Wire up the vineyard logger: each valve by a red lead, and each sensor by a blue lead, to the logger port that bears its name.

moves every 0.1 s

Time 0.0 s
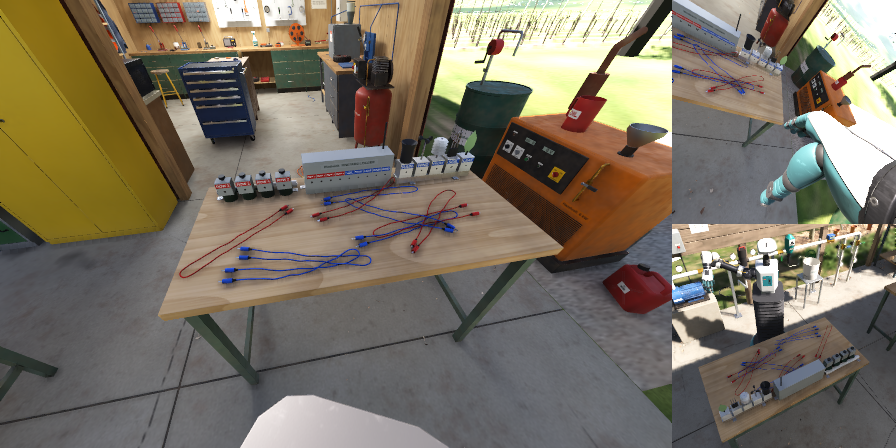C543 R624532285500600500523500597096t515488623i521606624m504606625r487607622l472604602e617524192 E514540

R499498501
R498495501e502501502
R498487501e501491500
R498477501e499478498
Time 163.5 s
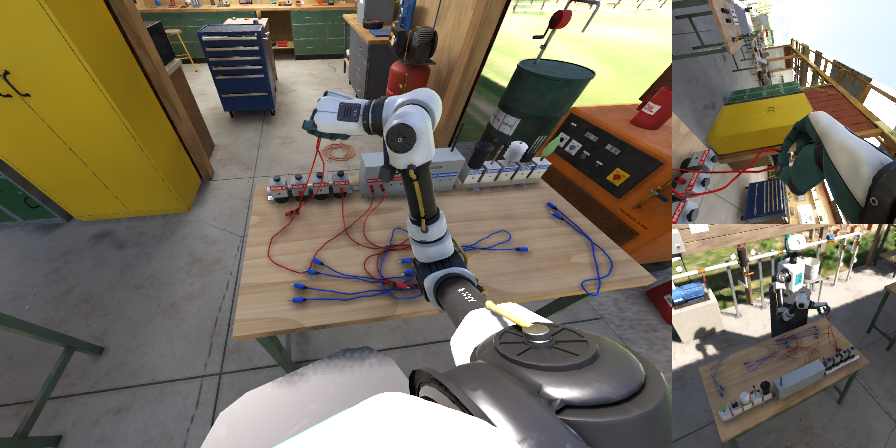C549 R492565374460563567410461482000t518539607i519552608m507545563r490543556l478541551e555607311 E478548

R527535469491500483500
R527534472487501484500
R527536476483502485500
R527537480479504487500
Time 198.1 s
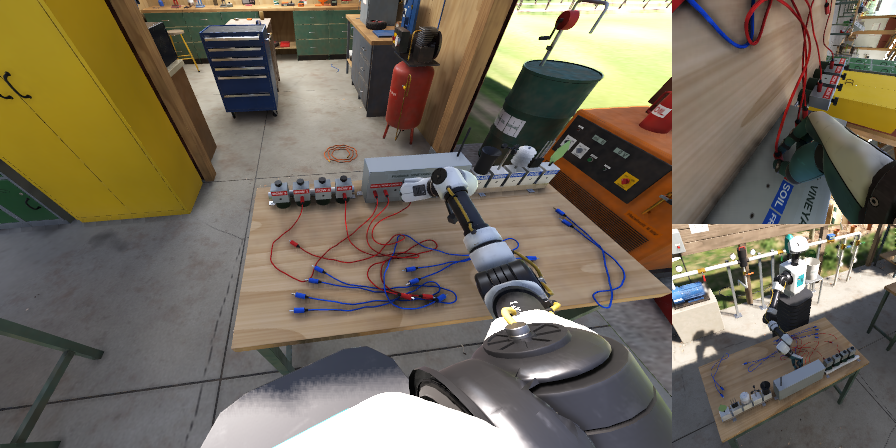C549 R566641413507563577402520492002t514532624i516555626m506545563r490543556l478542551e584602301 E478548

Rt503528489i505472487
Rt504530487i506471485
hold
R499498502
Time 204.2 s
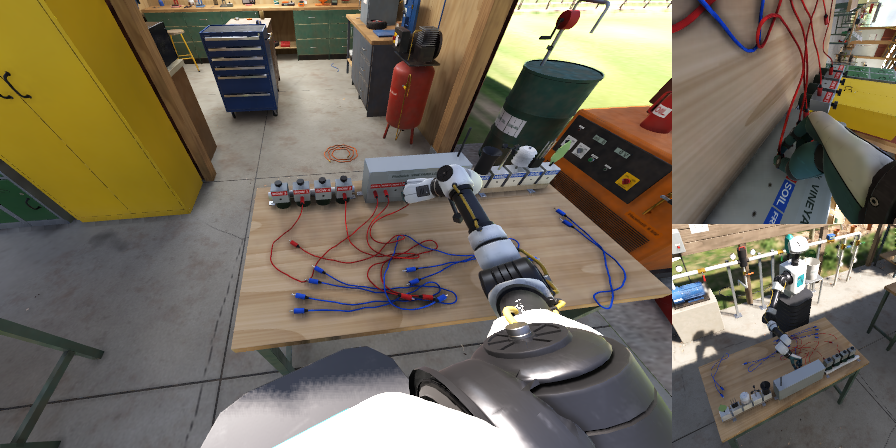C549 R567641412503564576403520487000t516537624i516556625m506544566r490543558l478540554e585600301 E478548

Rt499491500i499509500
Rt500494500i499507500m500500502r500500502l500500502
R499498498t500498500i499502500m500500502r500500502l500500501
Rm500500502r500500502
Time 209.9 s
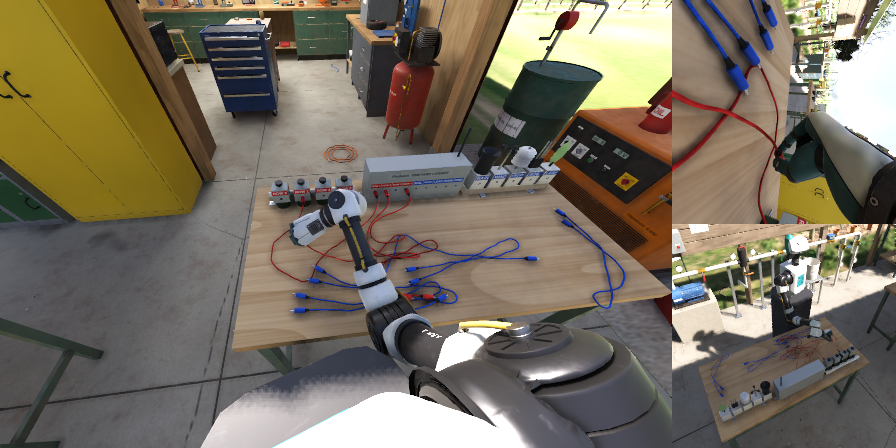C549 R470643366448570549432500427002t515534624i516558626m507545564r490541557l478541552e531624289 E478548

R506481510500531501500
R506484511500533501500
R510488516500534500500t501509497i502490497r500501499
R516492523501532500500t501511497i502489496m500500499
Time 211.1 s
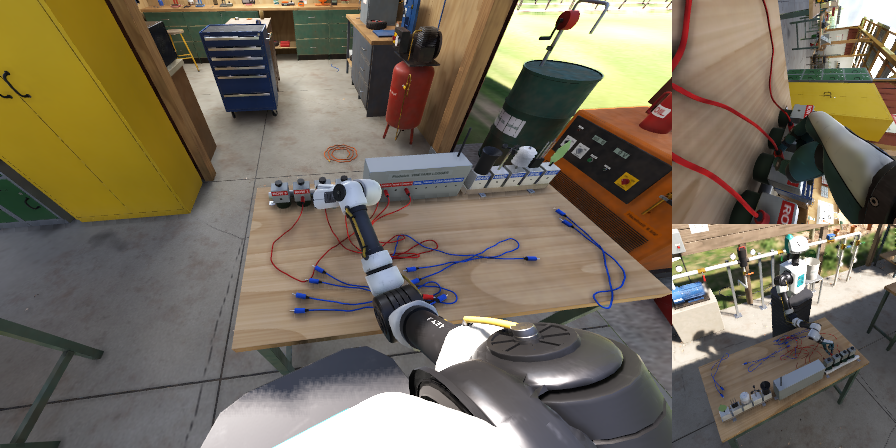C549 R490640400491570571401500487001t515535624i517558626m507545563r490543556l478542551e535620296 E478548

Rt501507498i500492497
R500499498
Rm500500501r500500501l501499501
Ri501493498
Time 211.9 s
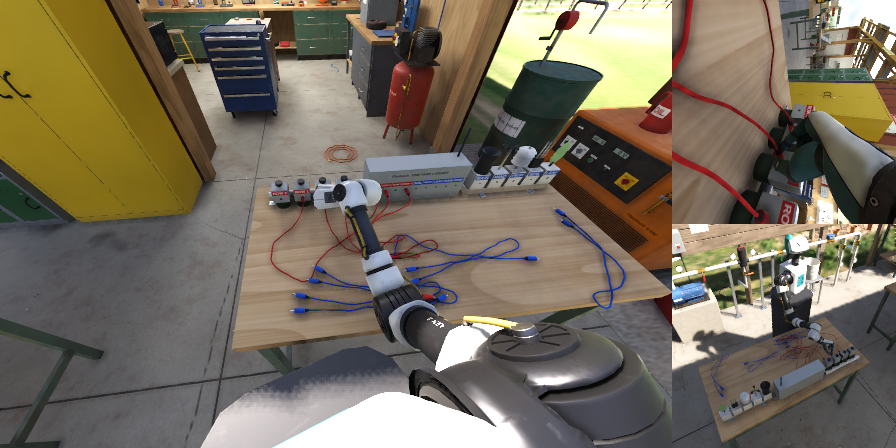C549 R490640400491570571401500487002t515534624i516559626m507545564r490543557l479541552e535620296 E478548

hold
hold
R499498502499500500500t501509497i502490497
R499497505498499500500t501512496i502487495
R499497506t501513496m500500499r500500499
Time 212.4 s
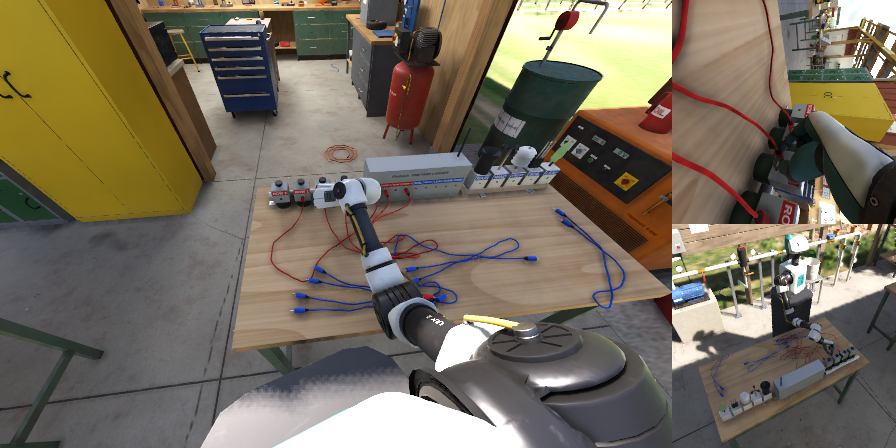C549 R490640402490571570401500486002t515535624i516558625m507545564r490543557l479541552e535619298 E478548

R499497505i502486495l500501499
R499498504i502487496
R500497503
R500498502
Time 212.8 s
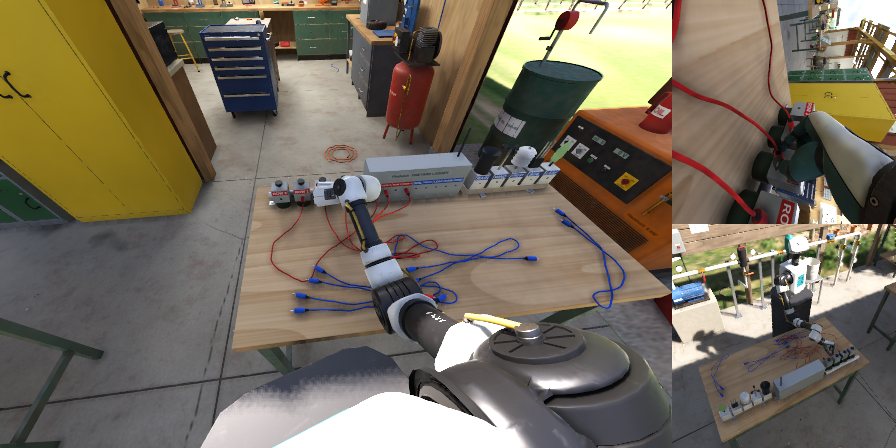C549 R490640403490571569401500486002t515535624i516558626m507545563r490543556l478542551e534618300 E478548

Rt502516495i503484494
Rt502519493i503481492
Rt502521492i504479491
Rt502524490i504476489
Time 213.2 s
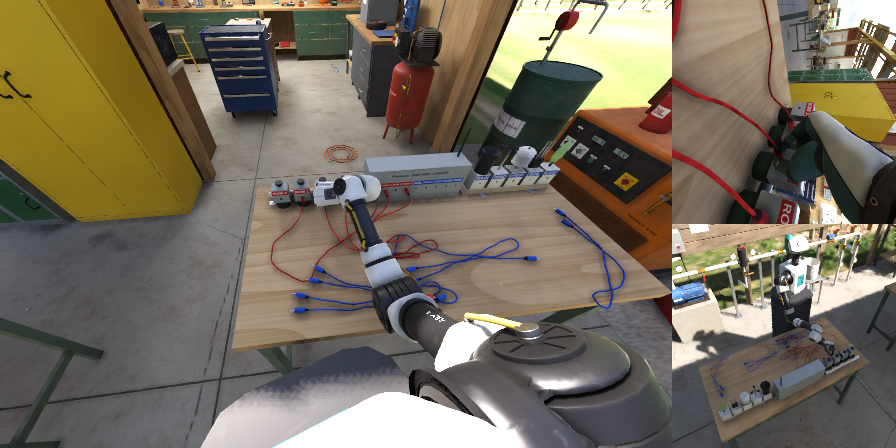C549 R490640404490571569401500486001t516535624i516557626m507545563r490543556l478542551e534618300 E478548

R499497503500500500500i505476489
R499497506499499499500t502522491i503478490
R498497505498499499500t502520492i502479491
R499498502t501518493i503480492
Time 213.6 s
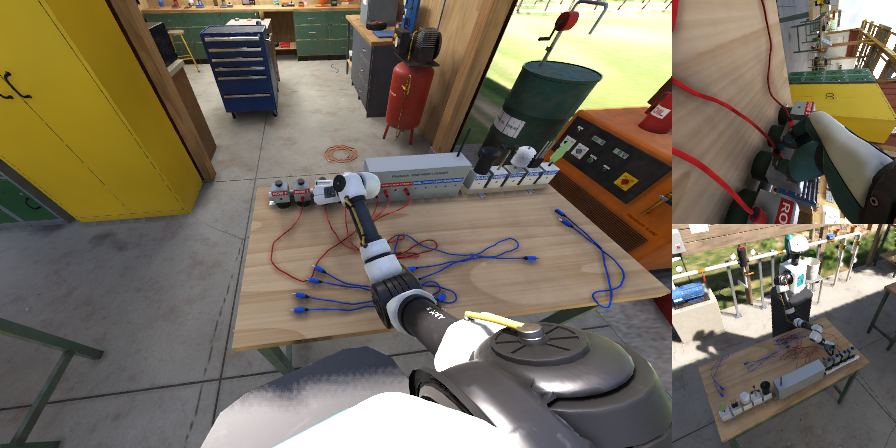C549 R490640405490573568401500485001t517535624i521557626m507545563r490543556l478542551e534616302 E478548

R499499498t500518494i500481492
R499499495t500517494
R499498495i500482492
Rt502514495i500485494
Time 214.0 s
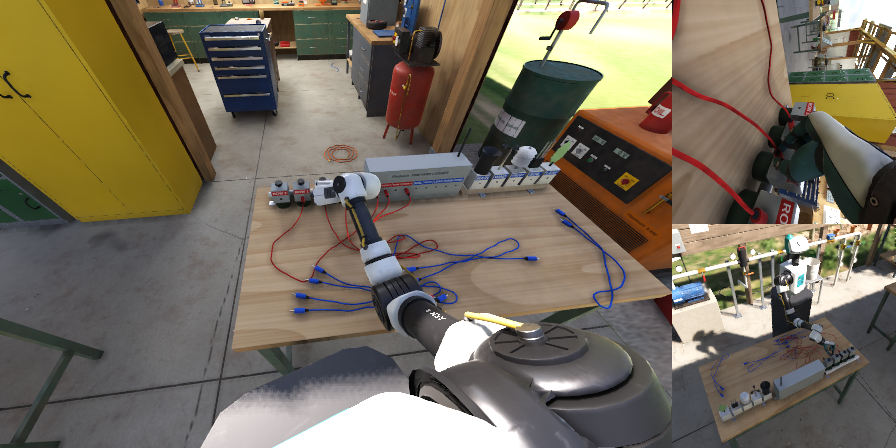C549 R490640403490573568401500485001t515535624i516558626m507545563r490543556l478542551e534617301 E478548

Rt502509498i501491497
Rt502508498
Rt502510497i501490497
R500498497t502513496i502487496
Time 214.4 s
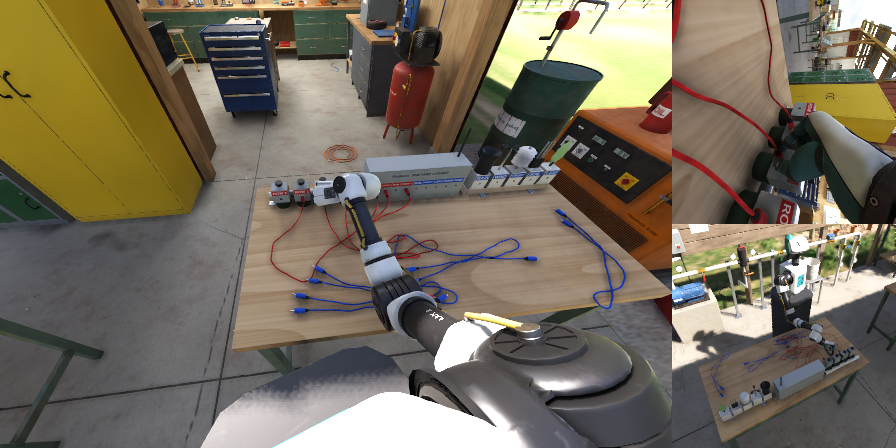C549 R490640403490573568401500485002t515534624i516558626m507545563r490543556l478542551e534617300 E478548

R500498492t503515495i503486495
R501498487t503516495i503484494
R501498489t502514495i502486494
Rt501509497i501491497
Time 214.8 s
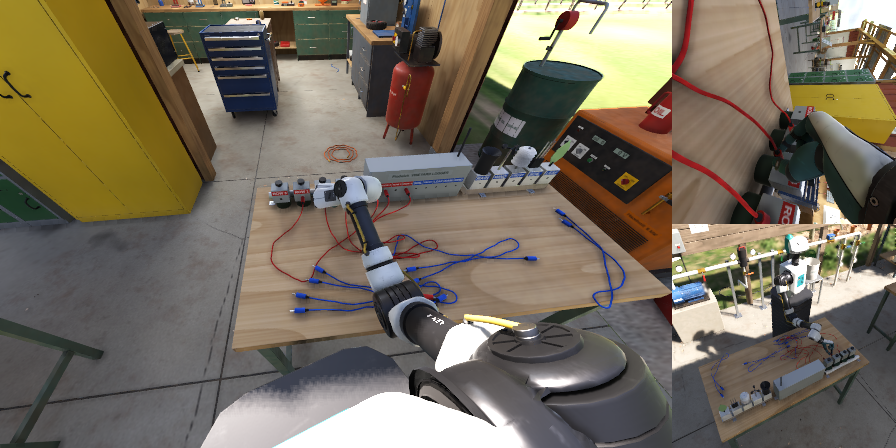C549 R490640400490573568401500485001t516535624i516558626m507545563r490543556l478542551e535619298 E478548

Rt501507498i501493498
hold
Rm500500501r500500501l500499501
hold
hold
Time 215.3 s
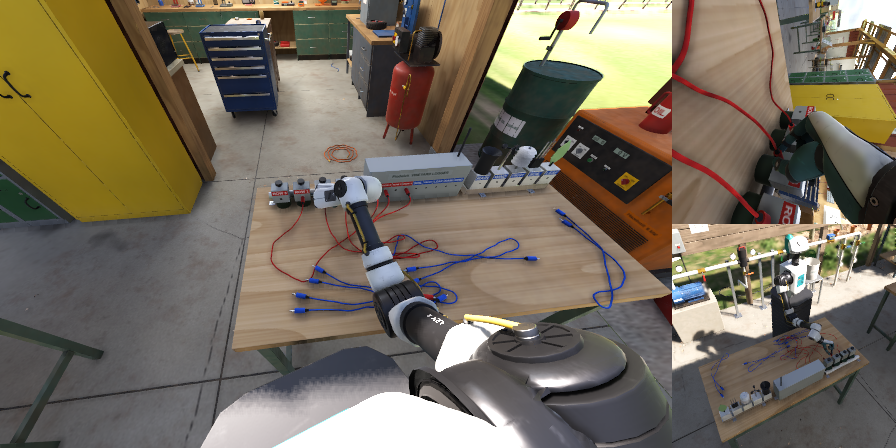C549 R490640400490573568401500485002t516534624i516558626m507545564r490543557l478541552e535619298 E478548

hold
hold
R499497502501500500500
R499497504502500500500
R499497506
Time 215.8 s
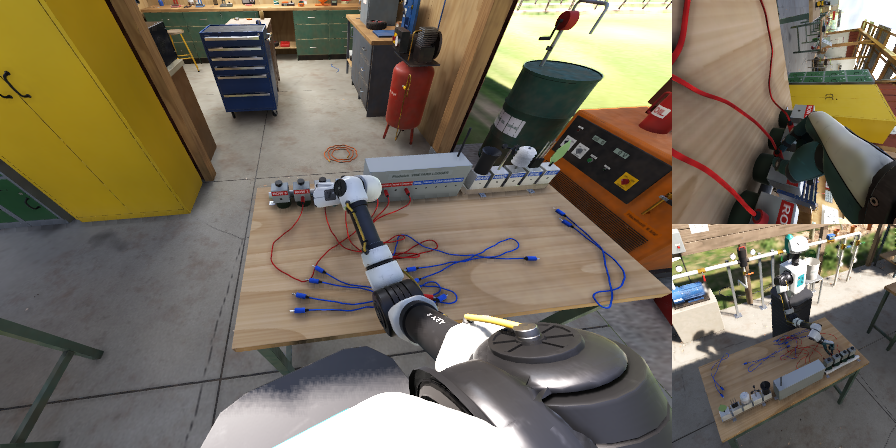C549 R490640401490572569401500485002t516534624i516558626m507545564r490543557l478541552e535619299 E478548

R499498505
R499497505
R499497503
R499498502
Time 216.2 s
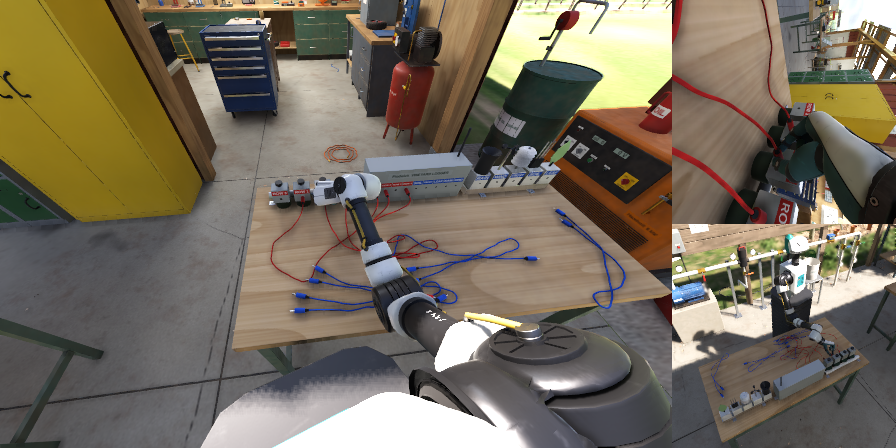C549 R490640403490572569401500485002t516534624i516558626m507545564r490543557l478541552e534617300 E478548

Rt500508498i501491497
Rt500510497i501489496r500500499
Rt500512496i502488495m500500499
Rt500514495i502487495l501501499
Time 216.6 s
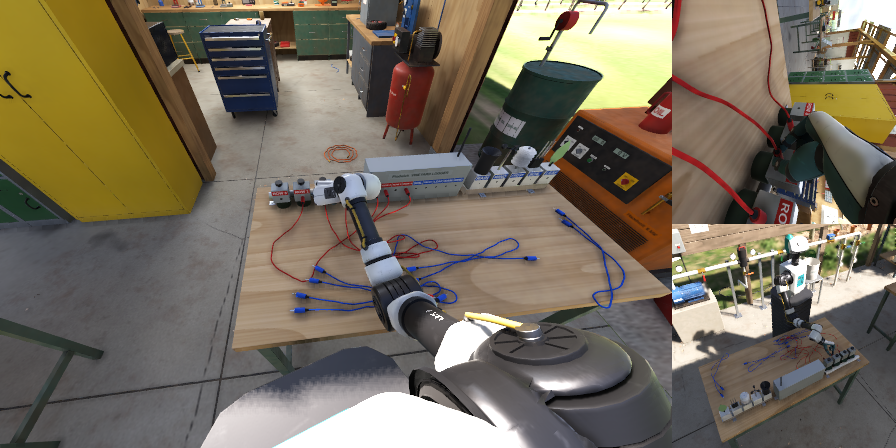C549 R490640404490572569401500485002t517535624i516558625m507545563r490542556l478541552e534617301 E478548

Rt501521492i504480492l501500500
Rt502527488i505473487
Ri502472486
hold
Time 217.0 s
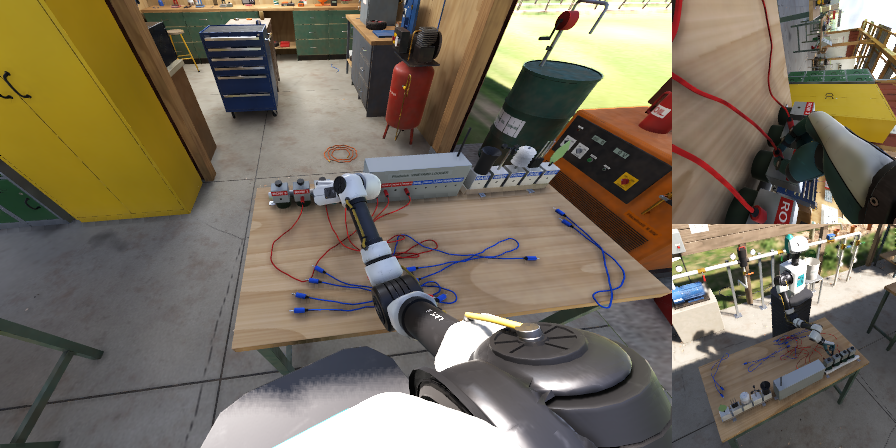C549 R490640404490572569401500485000t515536624i517557625m507545563r490543556l479541551e534617301 E478548

Rt504526489l500501499
R498499500
hold
hold
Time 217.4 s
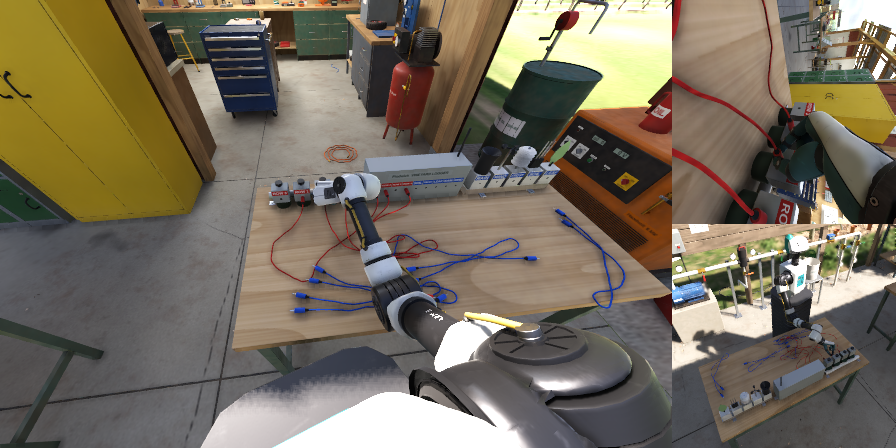C549 R490640404490572569401500485000t515536624i516557625m507545563r490543556l478542551e534617301 E478548

hold
R499498502
R500497505
R500497506
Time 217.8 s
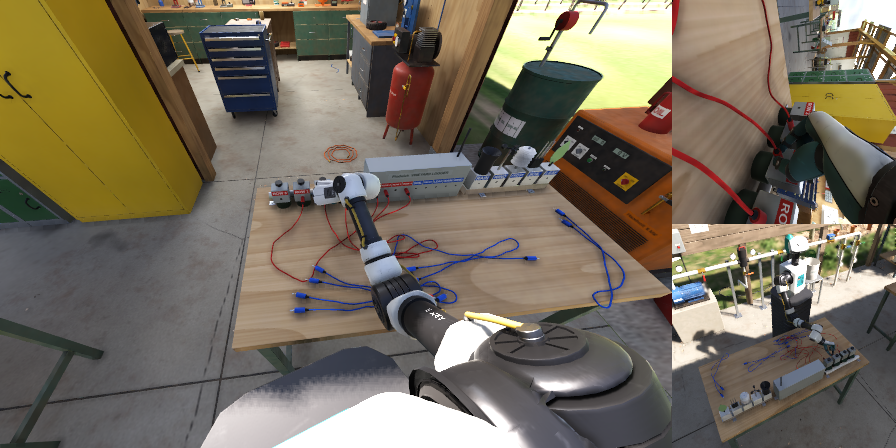C549 R490640404490572569401500485000t516536624i516557625m507545563r490543556l478542551e534617301 E478548

R500497507
R500498506
R500498506501501500500
hold
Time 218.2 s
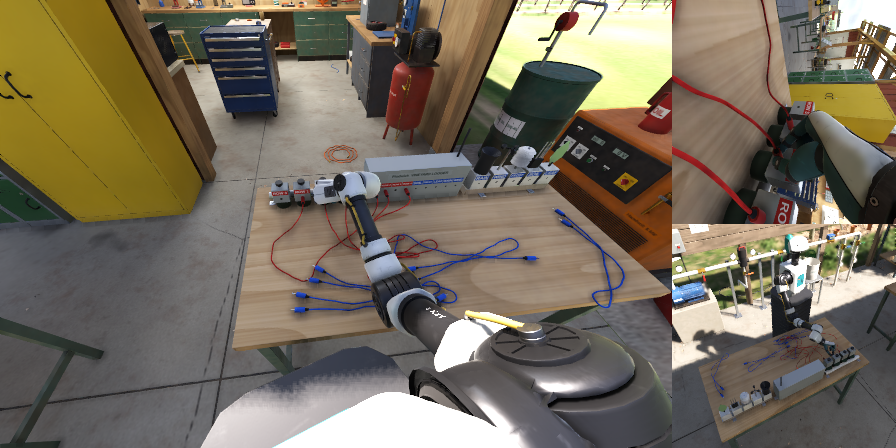C549 R490640405490572569401500485000t517536624i516557625m507545563r490543556l478542551e534616303 E478548

hold
hold
R500498501
R499497498t501521492i504480491
R499498498t500507498i501493498
